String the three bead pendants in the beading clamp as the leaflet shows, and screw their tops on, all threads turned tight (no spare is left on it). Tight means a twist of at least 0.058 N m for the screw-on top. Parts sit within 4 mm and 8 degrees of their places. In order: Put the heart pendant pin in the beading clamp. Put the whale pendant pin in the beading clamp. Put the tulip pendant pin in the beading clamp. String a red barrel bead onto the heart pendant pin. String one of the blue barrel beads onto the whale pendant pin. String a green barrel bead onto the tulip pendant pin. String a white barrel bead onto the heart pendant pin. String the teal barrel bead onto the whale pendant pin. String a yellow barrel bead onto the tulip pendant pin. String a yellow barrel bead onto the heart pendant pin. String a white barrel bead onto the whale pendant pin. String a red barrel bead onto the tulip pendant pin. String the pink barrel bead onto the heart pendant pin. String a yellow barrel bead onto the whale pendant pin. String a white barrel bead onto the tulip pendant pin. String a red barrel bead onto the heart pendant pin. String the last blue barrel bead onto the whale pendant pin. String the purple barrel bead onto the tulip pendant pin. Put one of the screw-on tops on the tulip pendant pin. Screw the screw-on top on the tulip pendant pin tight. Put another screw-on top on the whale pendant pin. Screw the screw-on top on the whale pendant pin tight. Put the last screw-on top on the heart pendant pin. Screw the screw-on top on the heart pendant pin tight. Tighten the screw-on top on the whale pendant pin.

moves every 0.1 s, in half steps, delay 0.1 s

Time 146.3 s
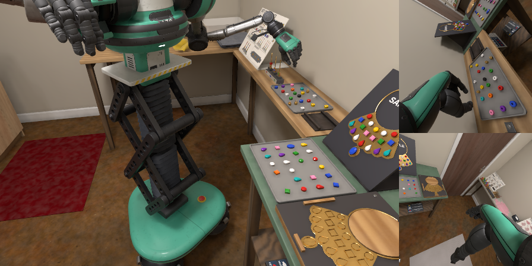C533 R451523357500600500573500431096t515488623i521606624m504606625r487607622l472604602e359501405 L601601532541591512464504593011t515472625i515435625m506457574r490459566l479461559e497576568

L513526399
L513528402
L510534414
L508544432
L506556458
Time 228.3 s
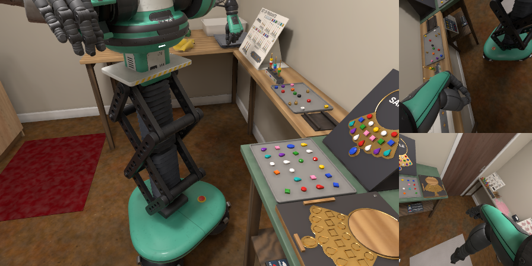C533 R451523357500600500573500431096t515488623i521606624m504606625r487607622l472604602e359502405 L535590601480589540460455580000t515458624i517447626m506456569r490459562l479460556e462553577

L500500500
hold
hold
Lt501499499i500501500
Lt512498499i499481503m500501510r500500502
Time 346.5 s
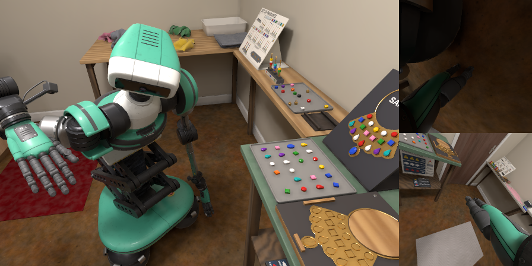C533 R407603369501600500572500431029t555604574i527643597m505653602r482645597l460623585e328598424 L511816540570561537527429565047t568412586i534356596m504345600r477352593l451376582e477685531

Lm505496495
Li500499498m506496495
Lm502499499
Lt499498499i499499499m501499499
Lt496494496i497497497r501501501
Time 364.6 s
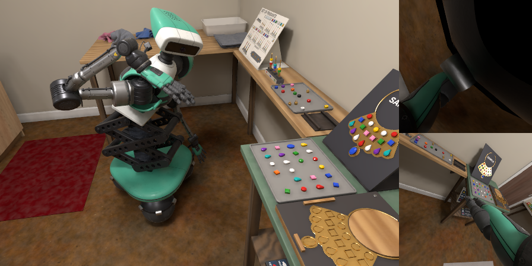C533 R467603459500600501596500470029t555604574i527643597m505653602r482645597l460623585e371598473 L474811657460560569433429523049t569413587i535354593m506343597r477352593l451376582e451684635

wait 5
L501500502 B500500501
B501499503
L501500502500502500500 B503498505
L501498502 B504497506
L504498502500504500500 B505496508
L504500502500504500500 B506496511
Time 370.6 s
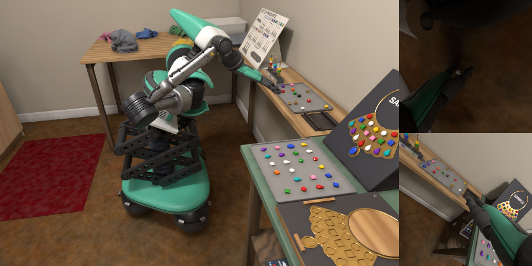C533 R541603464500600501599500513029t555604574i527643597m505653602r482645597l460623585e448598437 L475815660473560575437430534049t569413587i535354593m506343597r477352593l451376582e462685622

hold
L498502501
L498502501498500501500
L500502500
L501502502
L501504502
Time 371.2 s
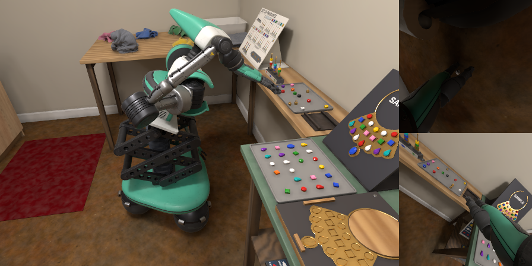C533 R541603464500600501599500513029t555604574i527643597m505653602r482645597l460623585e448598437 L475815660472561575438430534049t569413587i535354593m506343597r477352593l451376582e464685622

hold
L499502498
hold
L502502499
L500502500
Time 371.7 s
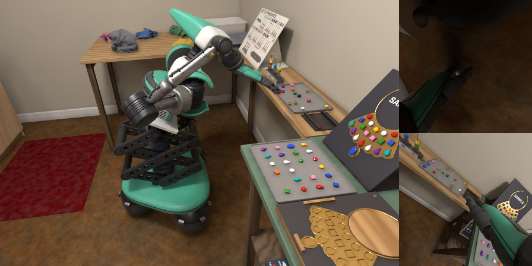C533 R541603464500600501599500513029t555604574i527643597m505653602r482645597l460623585e448598437 L475816660472561574438430534049t569413587i535354593m506343597r477352593l451376582e467686621

L500502500
L500500500
hold
hold
hold
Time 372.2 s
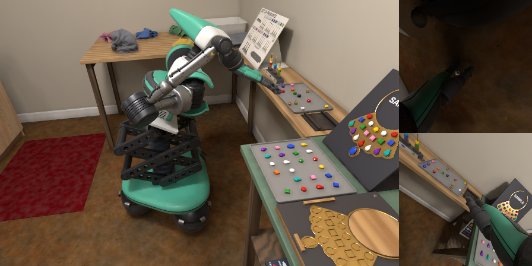C533 R541603464500600501599500513029t555604574i527643597m505653602r482645597l460623585e448598437 L475816660473561574437430534049t569413587i535354593m506343597r477352593l451376582e468686621

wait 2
L500498500
L500496500
L500494503503500500500
L500496506504500502500
L501496507503500503500
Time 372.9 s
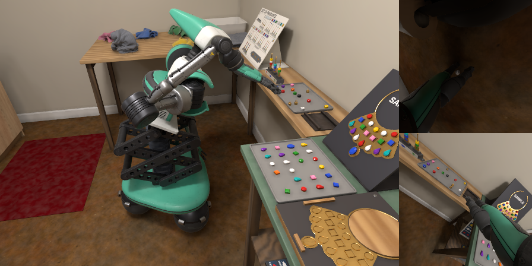C533 R541603464500600501599500513029t555604574i527643597m505653602r482645597l460623585e448598437 L475815661472560575438429534049t569413587i535354593m506343598r477352593l451376582e466686621

L501496504503500503500
L500496506505500503500
L501498504
hold
L501498502
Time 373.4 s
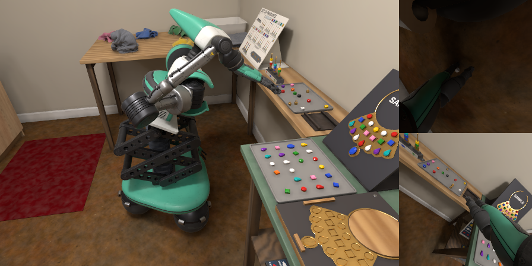C533 R541603464500600501599500513029t555604574i527643597m505653602r482645597l460623585e448598437 L475815662471557577439427531049t569413587i535354593m506343598r477352593l451376582e466686621

hold
hold
hold
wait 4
L497500503
L497500505
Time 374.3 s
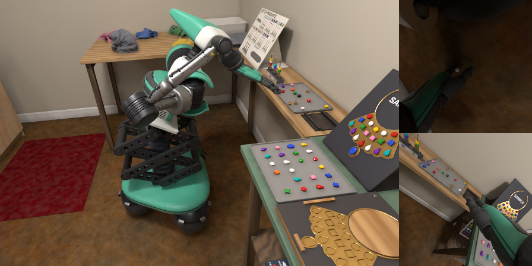C533 R541603464500600501599500513029t555604574i527643597m505653602r482645597l460623585e448598437 L475814662471557577439427531049t569413587i535354593m506343598r477352593l451376582e466686621

L497502508
L497502508
L495500507
L497500505501500502500
L498500504
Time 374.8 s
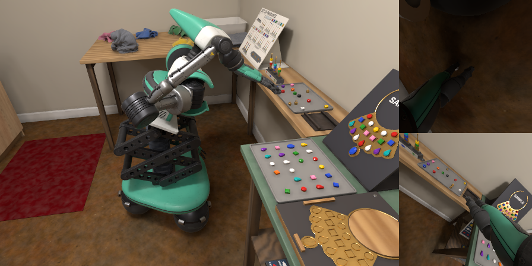C533 R541603464500600501599500513029t555604574i527643597m505653602r482645597l460623585e448598437 L474815664471557577439427531049t569413587i535354593m506343598r477352593l451376582e469686622

L498500504
hold
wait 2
Lt499499499i499500500
Lt498495496i497501501m500501501
Lt494491493i495502503m499502502r501501501l502500501
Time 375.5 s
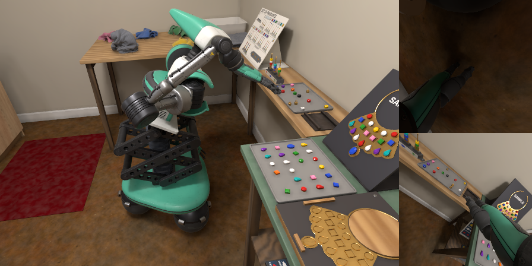C533 R541603464500600501599500513029t555604574i527643597m505653602r482645597l460623585e448598437 L474815665471557577440426531049t569412586i534354593m506343597r477352593l451376582e470686622

Lt490487490i494502503m499503504r503502502l505500502
Lt492490491i495502503r505502503l507501503
Lt493493495m499502503r504502503l507501503
Lt495496498m499500500
Lt496498500i498500500m500500499
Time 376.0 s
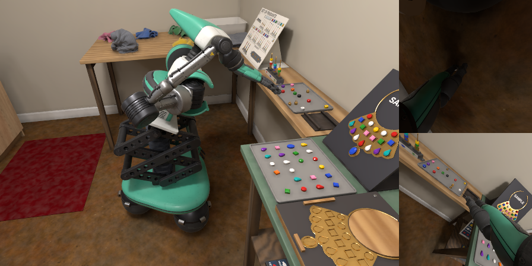C533 R541603464500600501599500513029t555604574i527643597m505653602r482645597l460623585e448598437 L474815665471557577440426531032t559398575i528357597m504346601r482355597l459377585e470686622

Lm501500499l501500500
Lt499499499m501500500
Lt501500499m501501501
Lm501502502
Lt499500500m502502502
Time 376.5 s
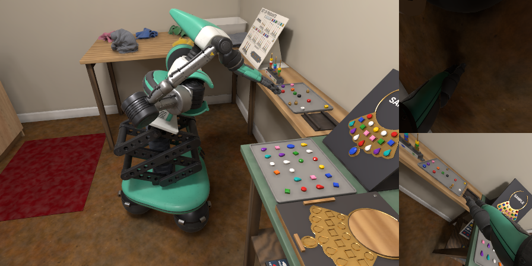C533 R541603464500600501599500513029t555604574i527643597m505653602r482645597l460623585e448598437 L474815665470557577440426531030t556396574i527357597m503346601r482355598l460377585e471686622

Lt499500500
Lm502501502
Lm502501501
hold
Li498500500m502500500
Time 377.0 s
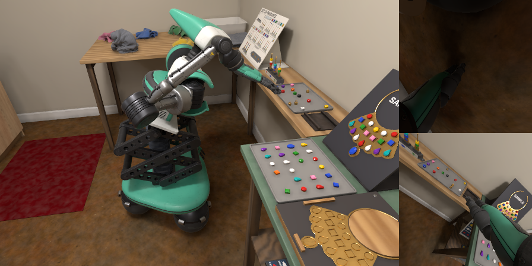C533 R541603464500600501599500513029t555604574i527643597m505653602r482645597l460623585e448598437 L474815665471557577440426531029t555396574i527357597m504348603r482355598l460377585e471686622

hold
hold
Lm502500500
hold
Lm502499499
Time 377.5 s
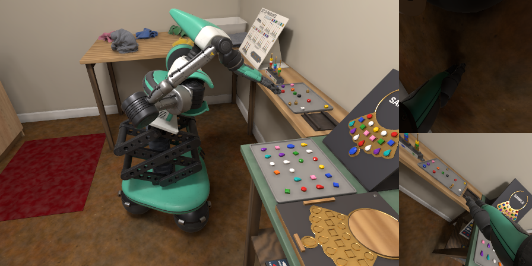C533 R541603464500600501599500513029t555604574i527643597m505653602r482645597l460623585e448598437 L474815665470557577440426531029t555396574i527357597m504347603r482355598l460377585e471686622

hold
Le514500498
hold
hold
hold
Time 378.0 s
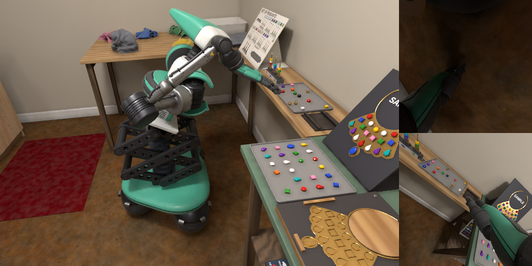C533 R541603464500600501599500513029t555604574i527643597m505653602r482645597l460623585e448598437 L474815665471557577440426531030t555396574i527357597m504346602r482355598l460377585e472686621

hold
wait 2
Le507500508
Li498499500
L494500505m503500499
Le505500503
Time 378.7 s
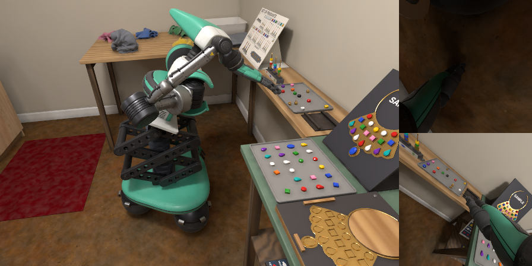C533 R541603464500600501599500513029t555604574i527643597m505653602r482645597l460623585e448598437 L474815665471557577439427531030t555396574i527356597m504346602r482355598l460377585e473686622

L497500500i498500500e506500500
Lm504501501e507500499
hold
Lm503502502
L500500500e504502486
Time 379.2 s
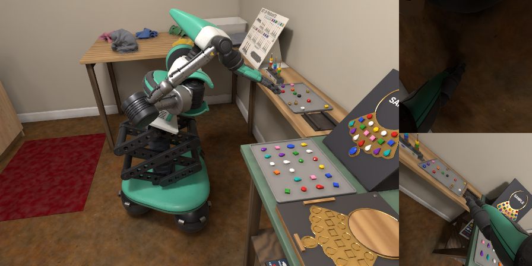C533 R541603464500600501599500513029t555604574i527643597m505653602r482645597l460623585e448598437 L474815665471557577439427531030t555396574i527356597m504347601r482355598l460377585e474686623

Li498499499e506506468
L500498500m503502502
Le504504480
hold
Li498499499m503501502
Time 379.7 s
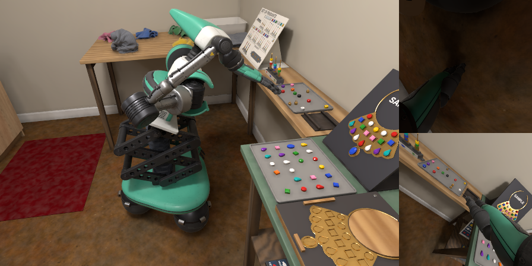C533 R541603464500600501599500513029t555604574i527643597m505653602r482645597l460623585e448598437 L474815665471557577439427531030t555396574i527356597m504348602r482355598l460377585e475687619

Lm503501502
Lm503501502
Li498499498m503500500
Lm503499499
Li498500499
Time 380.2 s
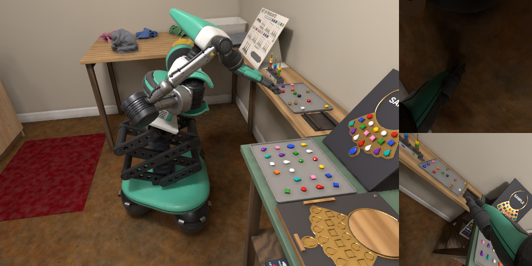C533 R541603464500600501599500513029t555604574i527643597m505653602r482645597l460623585e448598437 L474815665471557577439427531029t555396574i527356597m504348603r482355598l460377585e475687619

Li498499498
Li499498496m503498499
Li499498495
Lm503498498
Lt504502501i499500500m500499499
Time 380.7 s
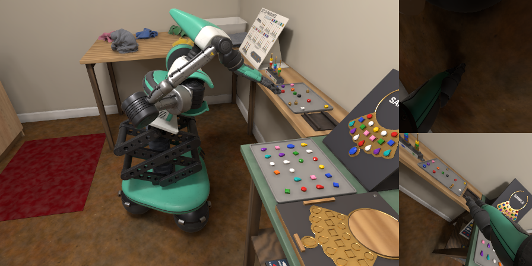C533 R541603464500600501599500513029t555604574i527643597m505653602r482645597l460623585e448598437 L474815665471557577439427531030t555396574i527357597m504347603r482355598l460377585e475687618

Lt523520509i498503504m500502501r500501500
Lt530553525i496509509m500510506r502504503l502500500
Lt510586538i496512509m500519507r503506503l505499499
Lt467603532i496509506m501518504r504511505l507498499
Lt433588513i497503502m501511501r503507503l507499500
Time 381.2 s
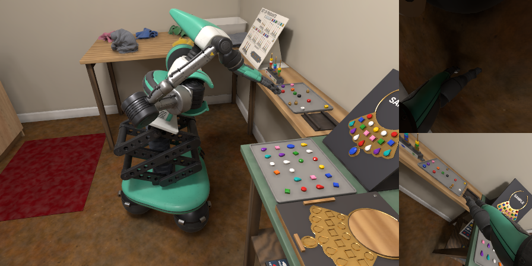C533 R541603464500600501599500513029t555604574i527643597m505653602r482645597l460623585e448598437 L474815665471557577440427531081t581459606i525367605m502361609r485361601l463377585e475687618

Lt445557496i496503501m502502498l505499500
Lt469524492m502502499r501503501l502500500
Lt489512492i495503501m503502498l501499499
Lt495506494m503504499
Lt497504495i495501500
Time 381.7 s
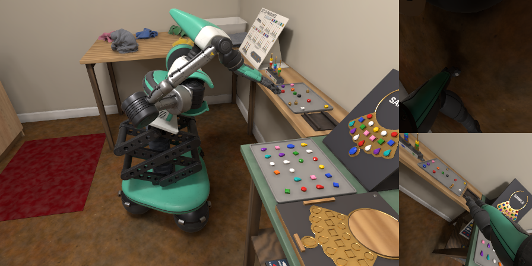C533 R541603464500600501599500513029t555604574i527643597m505653602r482645597l460623585e448598437 L474815665471557577440427531096t517534610i523371607m502369608r487369605l469375583e475687618

Lm504502500
Li494500500
Lm505500500
hold
Lm505499501
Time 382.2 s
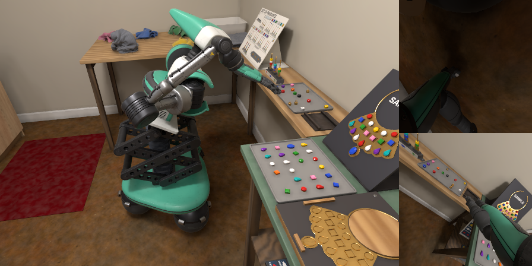C533 R541603464500600501599500513029t555604574i527643597m505653602r482645597l460623585e448598437 L474815665471557577440427531096t515536607i522371607m502371607r487369605l469375583e475687618

Li494500500m506499501
hold
hold
Lm507500500
Li493500499
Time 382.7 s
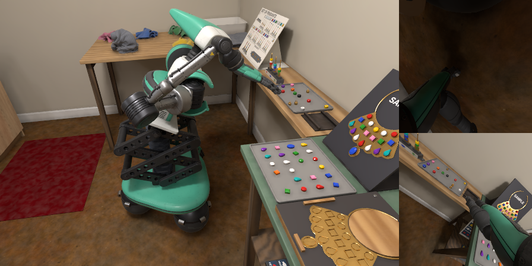C533 R541603464500600501599500513029t555604574i527643597m505653602r482645597l460623585e448598437 L474815665471557577440427531096t515536607i522370607m502370608r487369605l469375583e475687618

Lm508500500
hold
Li492501499
Lm509500501
hold
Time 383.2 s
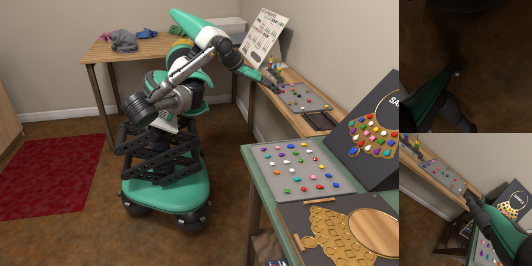C533 R541603464500600501599500513029t555604574i527643597m505653602r482645597l460623585e448598437 L474815665471557577440427531096t515536607i522370607m502370608r487369605l469375583e475687618

Lm509500500
Li491501500
Li491501500m509501499
hold
hold
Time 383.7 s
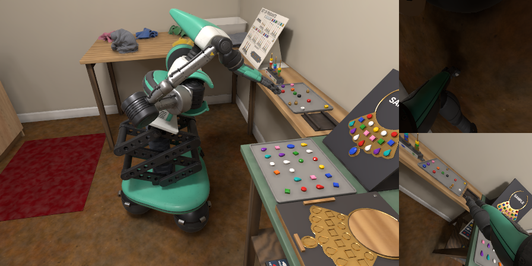C533 R541603464500600501599500513029t555604574i527643597m505653602r482645597l460623585e448598437 L474815665471557577440427531096t515536607i522370607m503369608r487369605l469375583e475687618

Li490501500
Lm510501500
Li490502500
hold
Li489502500m510502500
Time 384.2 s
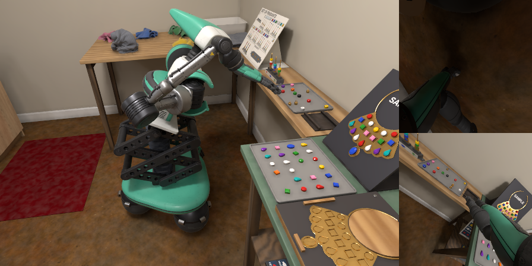C533 R541603464500600501599500513029t555604574i527643597m505653602r482645597l460623585e448598437 L474815665471557577440427531096t515536607i522370607m503370608r487369605l469375583e475687618

hold
hold
Lm511500500
Li488501499
hold
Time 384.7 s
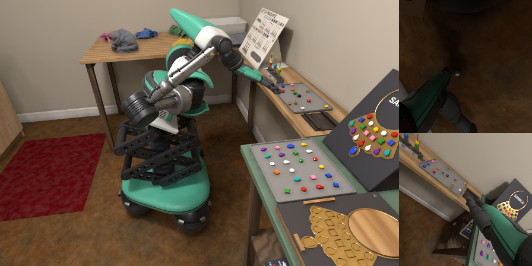C533 R541603464500600501599500513029t555604574i527643597m505653602r482645597l460623585e448598437 L474815665471557577440427531096t515536607i522371607m503370608r487369605l469375583e475687618

hold
hold
Li487501499m512501500
hold
hold
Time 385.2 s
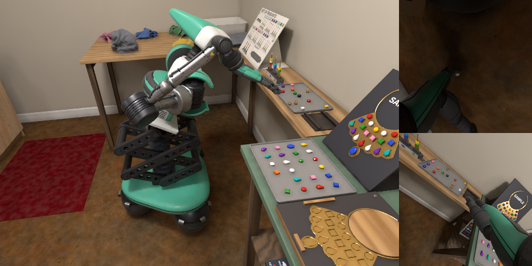C533 R541603464500600501599500513029t555604574i527643597m505653602r482645597l460623585e448598437 L474815665471557577440427531096t515536607i522370607m503370608r487369605l469375583e475687618

hold
Li486501499
Lm513501501
Lm513501500
hold
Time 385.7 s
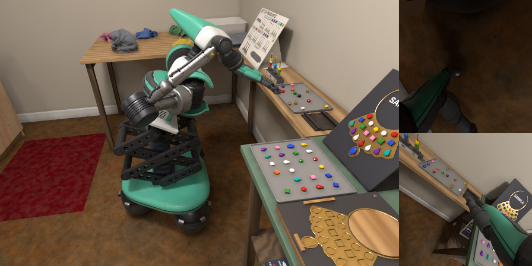C533 R541603464500600501599500513029t555604574i527643597m505653602r482645597l460623585e448598437 L474815665471557577440427531096t515536607i522370607m503369608r487369605l469375583e475687618

Li485502499
hold
Li485502498m514501500
hold
hold
